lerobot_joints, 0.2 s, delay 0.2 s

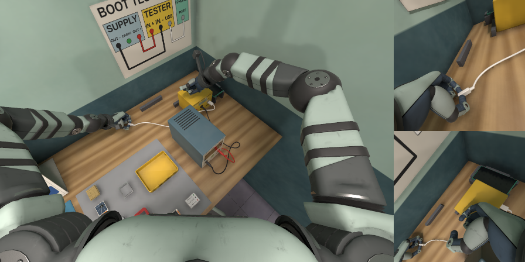R joints 98 10 65 65 30 -20 36, 609 80 967, -16 90 -41, 63 -22 -74, 15, tips 14 20 91, 14 59 91, 5 37 62, -8 34 55. L joints 105 48 13 87 -14 0 -40, 532 339 800, -1 -32 -95, -100 0 1, 0, tips 15 -29 89, 16 -44 91, 6 -36 61, -9 -34 53. Torso joints 754. Base. Head 1 60. Camera 123 4 1470, 50 1 -87, 2 -100 0
{"right_j1.pos": 98.3, "right_j2.pos": 10.2, "right_j3.pos": 64.9, "right_j4.pos": 65.0, "right_j5.pos": 30.2, "right_j6.pos": -20.0, "right_j7.pos": 35.7, "right_grip.pos": 19, "right_thumb_x.pos": 13.7, "right_thumb_y.pos": 20.1, "right_thumb_z.pos": 90.8, "right_index_x.pos": 14.0, "right_index_y.pos": 58.7, "right_index_z.pos": 91.4, "right_middle_x.pos": 5.3, "right_middle_y.pos": 36.5, "right_middle_z.pos": 62.1, "right_ring_x.pos": -8.1, "right_ring_y.pos": 33.6, "right_ring_z.pos": 55.1, "left_j1.pos": 104.9, "left_j2.pos": 48.2, "left_j3.pos": 13.2, "left_j4.pos": 86.8, "left_j5.pos": -14.1, "left_j6.pos": 0.4, "left_j7.pos": -40.0, "left_grip.pos": 0, "left_thumb_x.pos": 14.7, "left_thumb_y.pos": -28.8, "left_thumb_z.pos": 89.3, "left_index_x.pos": 16.1, "left_index_y.pos": -44.1, "left_index_z.pos": 91.0, "left_middle_x.pos": 5.7, "left_middle_y.pos": -36.4, "left_middle_z.pos": 60.5, "left_ring_x.pos": -8.7, "left_ring_y.pos": -34.2, "left_ring_z.pos": 53.4, "t1.pos": 753.8, "forward.pos": 0.0, "left.pos": 0.0, "turn_left.pos": 0.0, "pan.pos": 1.4, "tilt.pos": 60.0}

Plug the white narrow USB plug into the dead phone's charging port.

{"right_j1.pos": 97.8, "right_j2.pos": 9.4, "right_j3.pos": 64.9, "right_j4.pos": 64.9, "right_j5.pos": 30.0, "right_j6.pos": -19.2, "right_j7.pos": 36.2, "right_grip.pos": 19, "right_thumb_x.pos": 13.7, "right_thumb_y.pos": 20.5, "right_thumb_z.pos": 90.2, "right_index_x.pos": 13.9, "right_index_y.pos": 58.8, "right_index_z.pos": 91.4, "right_middle_x.pos": 5.2, "right_middle_y.pos": 36.5, "right_middle_z.pos": 62.0, "right_ring_x.pos": -8.1, "right_ring_y.pos": 33.6, "right_ring_z.pos": 55.1, "left_j1.pos": 111.4, "left_j2.pos": 48.6, "left_j3.pos": 11.7, "left_j4.pos": 91.7, "left_j5.pos": -14.1, "left_j6.pos": 1.3, "left_j7.pos": -42.9, "left_grip.pos": 0, "left_thumb_x.pos": 15.7, "left_thumb_y.pos": -34.7, "left_thumb_z.pos": 87.4, "left_index_x.pos": 17.4, "left_index_y.pos": -37.3, "left_index_z.pos": 87.1, "left_middle_x.pos": 5.7, "left_middle_y.pos": -36.4, "left_middle_z.pos": 56.3, "left_ring_x.pos": -8.7, "left_ring_y.pos": -34.2, "left_ring_z.pos": 50.6, "t1.pos": 753.9, "forward.pos": 0.0, "left.pos": 0.0, "turn_left.pos": 0.0, "pan.pos": 1.3, "tilt.pos": 59.9}
